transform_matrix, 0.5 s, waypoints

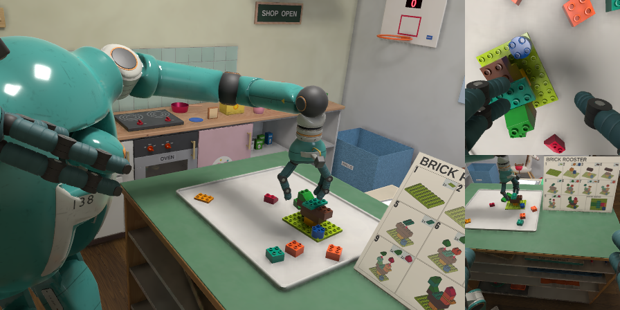R 338 -285 413, 48 75 -46, 85 -53 2, 126, tips 0 -75 146, 12 74 147, -12 74 147. L 515 322 117, 4 4 -100, -88 -47 -5, 61, tips 0 40 145, 12 -39 147, -12 -39 147. Base. Camera 614 -641 591, -27 89 -38, 95 31 6
right matrix: 0.231 0.847 0.479 0.338 0.397 -0.532 0.748 -0.285 0.888 0.018 -0.459 0.413; gripper: 0.126; thumb: 0.000 -0.075 0.146; index: 0.012 0.074 0.147; middle: -0.012 0.074 0.147
left matrix: 0.475 -0.879 0.036 0.515 -0.880 -0.474 0.037 0.322 -0.016 -0.049 -0.999 0.117; gripper: 0.061; thumb: 0.000 0.040 0.145; index: 0.012 -0.039 0.147; middle: -0.012 -0.039 0.147
base: 0.000 0.000 0.000

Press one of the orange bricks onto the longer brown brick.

right matrix: 0.231 0.847 0.479 0.338 0.397 -0.532 0.748 -0.285 0.888 0.018 -0.459 0.412
left matrix: -0.077 -0.996 0.049 0.517 -0.997 0.077 0.003 0.264 -0.007 -0.049 -0.999 0.087; gripper: 0.062; thumb: 0.000 0.039 0.146
